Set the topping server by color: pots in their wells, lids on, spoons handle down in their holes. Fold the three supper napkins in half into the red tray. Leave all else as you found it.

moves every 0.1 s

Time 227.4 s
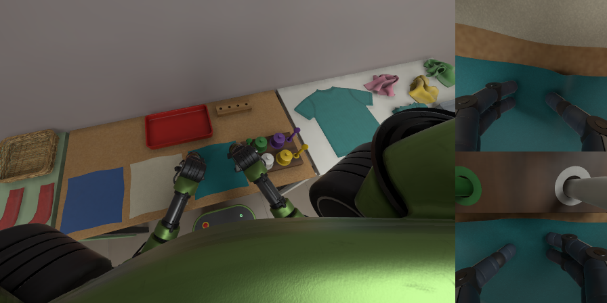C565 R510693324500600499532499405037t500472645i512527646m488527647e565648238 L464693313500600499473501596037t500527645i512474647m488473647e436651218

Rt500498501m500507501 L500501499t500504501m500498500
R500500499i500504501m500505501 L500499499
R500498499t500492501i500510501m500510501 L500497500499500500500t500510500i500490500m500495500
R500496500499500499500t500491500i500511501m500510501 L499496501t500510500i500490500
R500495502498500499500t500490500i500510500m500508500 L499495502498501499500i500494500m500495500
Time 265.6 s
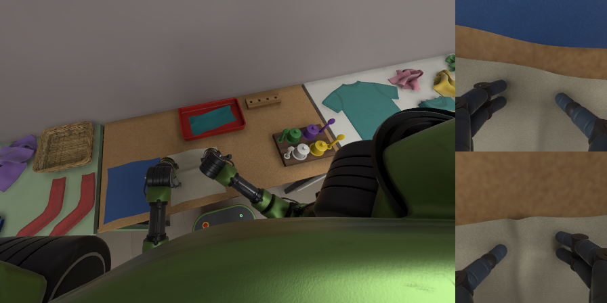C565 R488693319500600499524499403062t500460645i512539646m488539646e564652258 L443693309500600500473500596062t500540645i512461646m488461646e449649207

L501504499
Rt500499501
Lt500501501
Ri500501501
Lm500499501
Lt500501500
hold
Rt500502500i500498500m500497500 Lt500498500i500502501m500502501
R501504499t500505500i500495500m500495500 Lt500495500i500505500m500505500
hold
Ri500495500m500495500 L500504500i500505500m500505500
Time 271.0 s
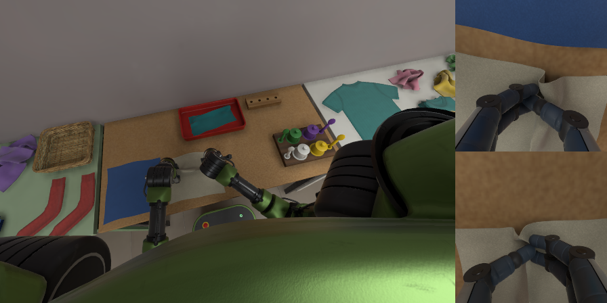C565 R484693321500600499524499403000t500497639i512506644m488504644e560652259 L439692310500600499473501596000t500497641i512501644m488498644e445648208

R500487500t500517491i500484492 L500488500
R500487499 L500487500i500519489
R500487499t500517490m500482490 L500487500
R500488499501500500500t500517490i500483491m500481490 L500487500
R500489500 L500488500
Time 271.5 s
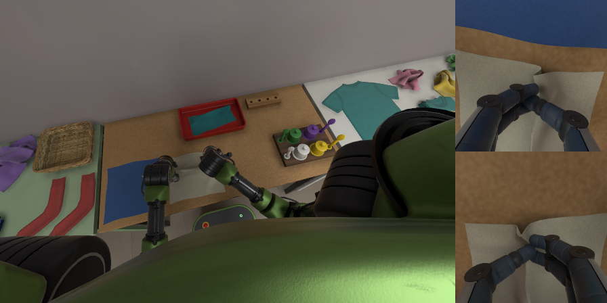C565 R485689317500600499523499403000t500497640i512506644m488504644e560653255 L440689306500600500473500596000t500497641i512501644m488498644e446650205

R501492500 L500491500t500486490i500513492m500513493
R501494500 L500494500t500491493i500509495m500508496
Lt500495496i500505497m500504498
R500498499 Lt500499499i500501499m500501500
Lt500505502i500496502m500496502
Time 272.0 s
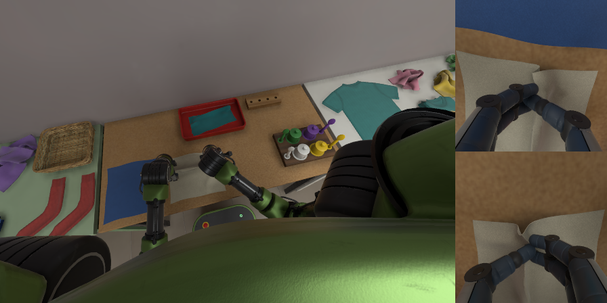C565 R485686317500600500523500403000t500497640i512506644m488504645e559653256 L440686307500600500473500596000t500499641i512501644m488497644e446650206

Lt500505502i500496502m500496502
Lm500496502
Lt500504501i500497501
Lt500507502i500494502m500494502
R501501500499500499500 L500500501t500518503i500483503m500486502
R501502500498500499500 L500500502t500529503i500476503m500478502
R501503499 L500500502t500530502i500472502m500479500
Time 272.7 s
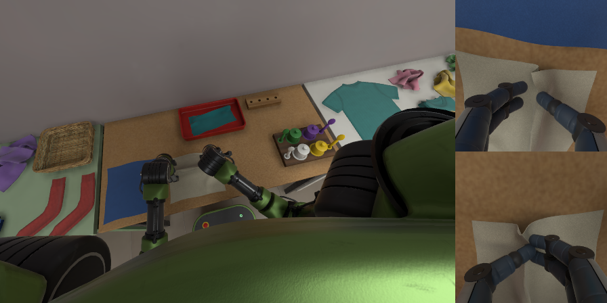C565 R485686317501600498523498403000t500497640i512506644m488504645e559653256 L439686307500600500473500596023t500521645i512483648m488479648e446650206

R500503499 L500500502t500518500i500481500
R500503499 L500500502i500489499
R500504499 L500501502t500501500i500496499m500498500
R501504499 L500501502
R501505499 L499501502
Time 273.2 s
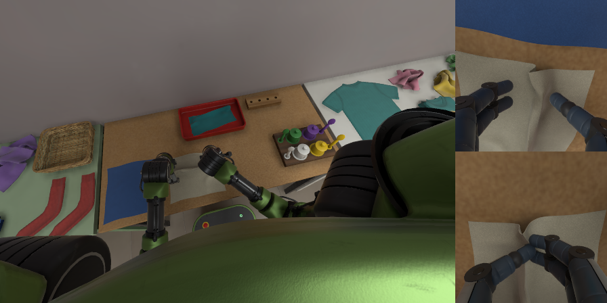C565 R485688317501600498523498403000t500497640i512506644m488504645e559653256 L439686308500600499473501596046t500532645i512469647m488469647e446650207

R501505500 L499502502i500501500
R500505500 L499503502t500499501
R500505500 L500503502
R500505499 L500504503
R501505499 L500505503t500499500i500501499m500501499
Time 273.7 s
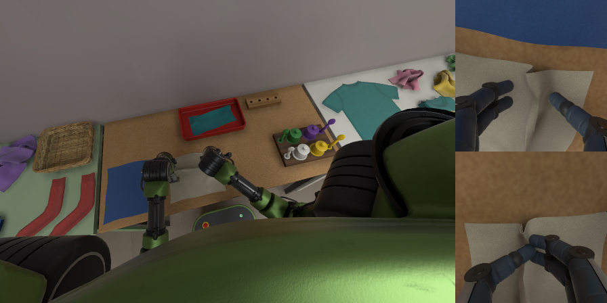C565 R485690317501600498523498403000t500497640i512506644m488504645e559653256 L439688309500600499473501596045t500531646i512470647m488470647e446651208

R501505499 L500506502
R501505499 L500507501
R500505499 L500508500
R500505499 L500508500
R500505499i500483491 L500508500
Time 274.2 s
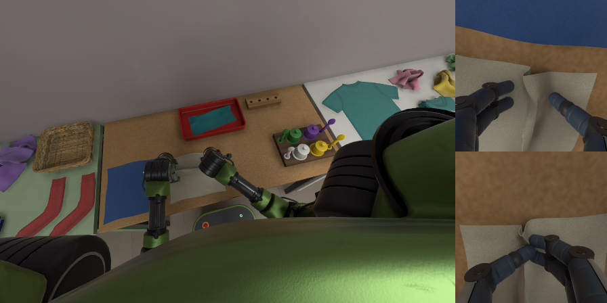C565 R485692317501600498523498403000t500497640i512506644m488504645e560653255 L439691310500600499473501596043t500531645i512471646m488471646e446651209

L500507500
R500502500m500481489 L500505499
R500501500 L500503499
hold
hold
hold
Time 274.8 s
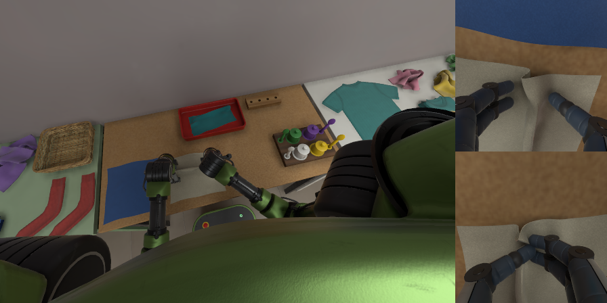C565 R485694317501600498523498403000t500497640i512505644m488504645e560653255 L439693310500600499473501596043t500531645i512471646m488471646e446651208

R501500499
Rm500481490
R500500500t500511495i500489495m500488494 L501501499
R500500502t500497502i500501500m500501499 L501502499
Rt500487505i500509502m500511502 L501503499
R500500503501500500500t500485505i500510502m500512501 L500503500
Rt500486504i500510502m500511501 L500503500
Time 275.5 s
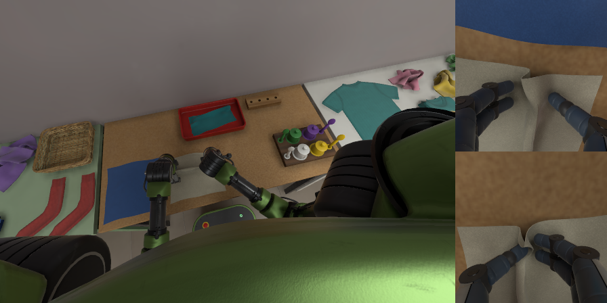C565 R485694318501600498523498403011t500485645i512513646m488513646e560653255 L439694310500600500473500596043t500530645i512470646m488471646e446651208

R499500503t500493502 L500504499t500505500i500495500m500495500
R499500503t500489501i500511501m500511501 L500504500t500516500i500485500m500486500
R499500504t500482500i500518500m500518500 L500503501t500527500i500474500m500475500
R499500503t500470499i500524500m500524500 L499503503t500539497i500462498m500463498
R499500503t500470498i500520500m500520500 L499503503t500535496i500463497m500463497
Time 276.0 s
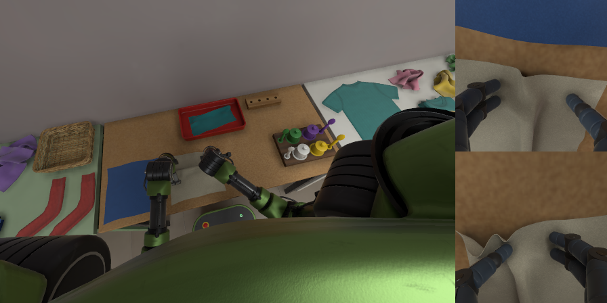C565 R484694319501600499523498403047t500467646i512531647m488531647e559653256 L438694311500600500473500596084t500554645i512453647m488453647e446651209

R500500503t500474497i500514500 L499503501t500513498i500468494m500469495
R500499503t500484497i500509499 L500501501t500496501i500479494m500490498
R500499503i500507499 L499500502t500490503i500498500m500506502
R499500503t500499501i500501500m500499500 L499501503t500480504i500521506m500521505
R499501503t500513503i500492500m500494500 L499503503t500495502i500514505m500510503
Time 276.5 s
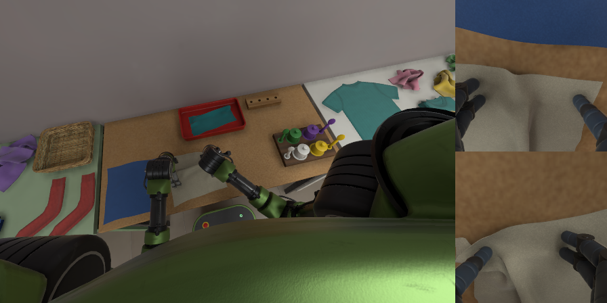C565 R484694320501600499523498403086t500442643i512546646m488544647e558654256 L438694313500600500473500596115t500563645i512428644m488434646e446651210

R499502503t500510503i500498501m500501500 L500504502i500511503m500507501
R499503503t500509502 L500504502t500492501i500508502m500508502
R499504504t500505501i500497500m500496500 L499503504t500481501i500516503m500516503
R499504504t500511499i500490499m500490499 L499503505t500476501i500520503m500520503
R499503504t500516498i500485498m500485498 L499503505t500481500i500517502m500517502
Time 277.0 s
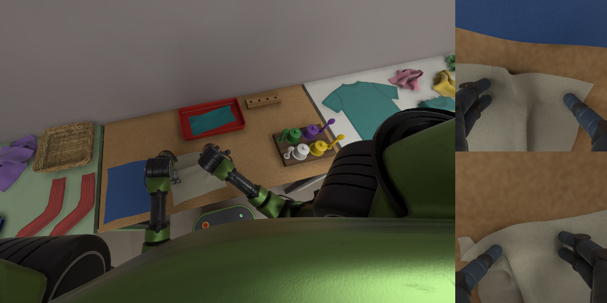C565 R487693325501600499524499403071t500454646i512542647m488542647e560653261 L441693317500600500473500596093t500551646i512441647m488442647e450651215

R500503503t500512499i500488499m500488499 L499504504t500490499i500511500m500512500
R500503503t500509500i500490500m500491500 L499504503i500508499m500509499
R500502503i500493500m500494500 L499503503t500497499i500508499
R500502503t500503500i500494500m500496500 L499502503m500507500
R500503503t500502500i500495500m500497500 L499501504i500506500m500506500
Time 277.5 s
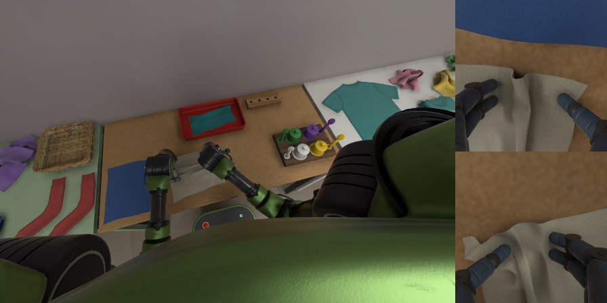C565 R486693326501600499524499403047t500466645i512530646m488529646e559653261 L440693318500600499473501596075t500542645i512450647m488450647e450651217

R500503503i500496500m500498500 L498502505
R500503504 L498501505
R500503504t500499500i500496500 L499501505
Rt500498501 Lt500501500
Rm500499501
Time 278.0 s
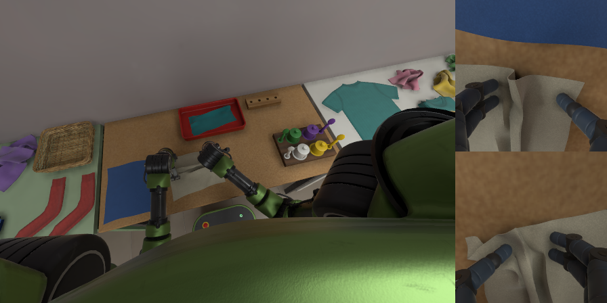C565 R486693327501600498524498403046t500467645i512532647m488529646e558653262 L440693319500600499473501596073t500541645i512451647m488451647e450651218

L500502502
R500503501 Li500503500
Rm500498500
Rt500498500 Lm500504500
hold
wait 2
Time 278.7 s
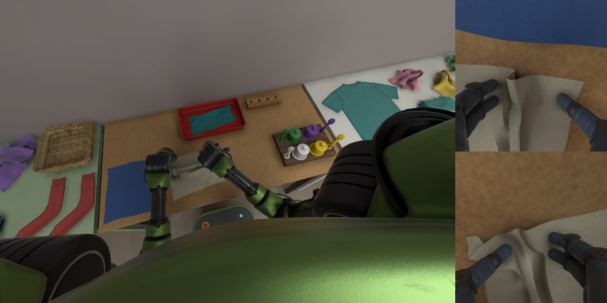C565 R486693328501600499524498403045t500467645i512530647m488529646e558653262 L440693320500600499473501596073t500541645i512451646m488451646e450652219

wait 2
R500501501m500499500 L500499501t500502500
R500498501t500499501i500499500m500501500 L500496501t500503500i500504500
R500493501t500500501i500501500m500502500 L500489501t500504500i500504500
R501487499500500501500t500501500 L500482499t500501500i500504500m500504500
R501480498 L501476495t500496500i500502500m500502500
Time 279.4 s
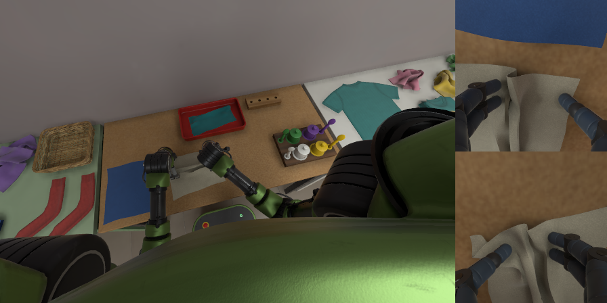C565 R482691329501600498524498403046t500467646i512530646m488530646e554652263 L436690321500600499473501596072t500544645i512455646m488455647e446651220

R502476496501500501500i500499500 L502474489501499500500t500489500i500506500m500506500
R505477491t500503500i500497500m500497500 L504479481t500497500
R507482486t500502500i500499500m500499500 L505487474t500496500i500504500m500504500
R510489481t500504500i500497500m500497500 L506494470500499500500t500487498i500511499m500511499
R511494478t500501500i500500501m500499500 L507497467t500496500i500505500m500505500
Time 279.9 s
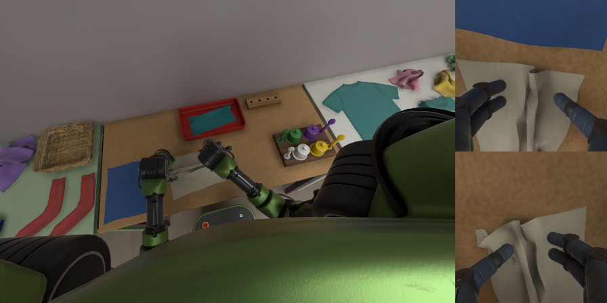C565 R485684321500600499523499403042t500470645i512529646m488529646e557654257 L438684310500600500472500596056t500535645i512462646m488462646e446651209

R512498476t500503500i500497500m500498500 L507499467t500499501i500505500m500505500
R512500475t500500501i500499500m500500501 L507500466499499500500t500496500i500504500m500504500
R513501475t500501500i500500499 L506500467t500486497i500511498m500511498
R513501476i500499500m500499500 L506500467500498499500t500496500i500505500m500505500
R511500478i500501500 L506500470t500500501i500500501m500501501
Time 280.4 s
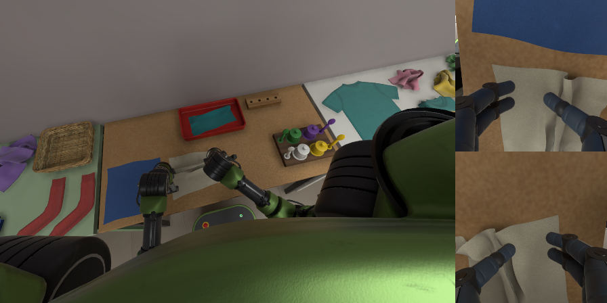C565 R490684311500600499523500403039t500471645i512527646m488528647e565652252 L441684296500600500471500596033t500523643i512473645m488473645e445646195

R509500482i500500501 L505500475500499500500t500499501i500502501m500502501
R507500486 L504500482t500502501i500501501m500501501
R505500491 L502500488i500502500m500501500
Ri500500499 L501500493
R501501498i500500499 L501500497t500502500
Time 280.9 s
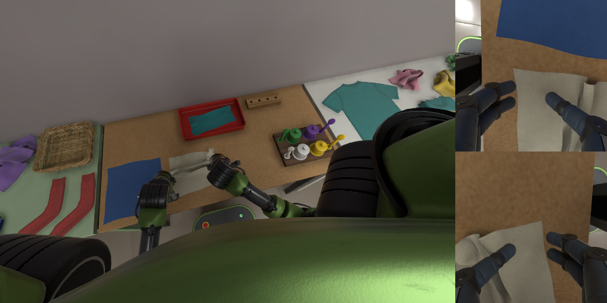C565 R496683308500600499524499403038t500472645i512527647m488527647e574651254 L446683290500600500469500595037t500527645i512473647m488473647e447641189

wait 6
R500500500 L501500500
hold
hold
L500500500
hold
hold
R500502500 L500502500500499500500
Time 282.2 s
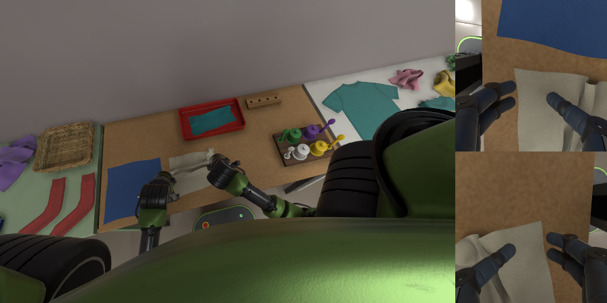C565 R496683308500600499524499403038t500472645i512527646m488527647e574651254 L446683290500600500469500595038t500528645i512473647m488473647e446641189

R500504500 L500504499
R500508500 L500508498500498500500
R500511500 L500511497500497500500
R500513500 L500514497500496500500
R499514500 L500514497500496500500
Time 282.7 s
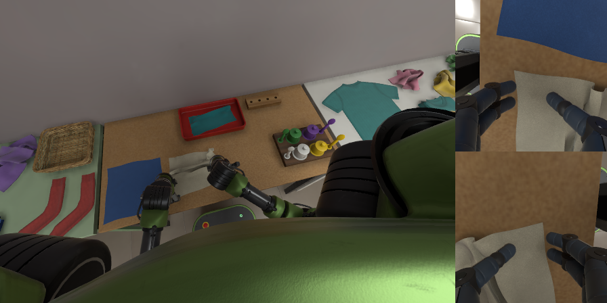C565 R496687308500600499524499403038t500472645i512527646m488527647e575651254 L446687290501600500465500594038t500528645i512473647m488473647e446641188

R499514500 L501514497500496500500
R499513500 L501514496500496500500
R500511500 L501511497500496500500
R500507500 L500508498
R500504500 L500504499
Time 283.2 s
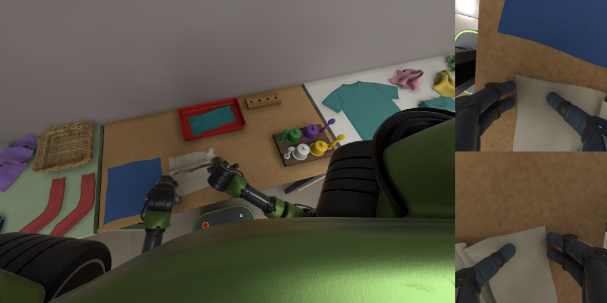C565 R496692309500600499524499403038t500472645i512527646m488527647e575650253 L446692289501600500461501592038t500528645i512473647m488473647e444640187

hold
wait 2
L500500500
R500501499 L500502500
R500503499 L500503500
R500504499 L500504500
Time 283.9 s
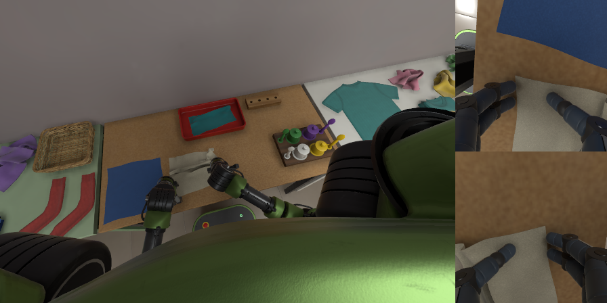C565 R495693308500600499524499403038t500472645i512527646m488527647e576650253 L446693289501600500461501592038t500528645i512473647m488473647e445640187

R501505500 L500504500
R501505500 L501505499
L501506499
L501505499
Rt500500501 Lt500500501
R501504500 L500504500
R501503500i500500501
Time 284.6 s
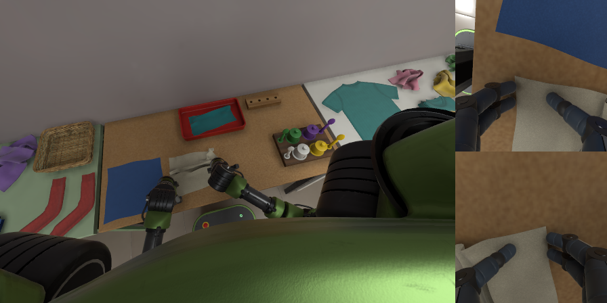C565 R495693309499600500524500403038t500472645i512527646m488527646e576650254 L446693289500600501461500592038t500528645i512473646m488473646e444640187

Rt500499501
L500503499t500501501
Rt500499501
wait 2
L501504499499500500500
L501504499500500500500
L501504499500500501500
L500504499501500501500t500501501
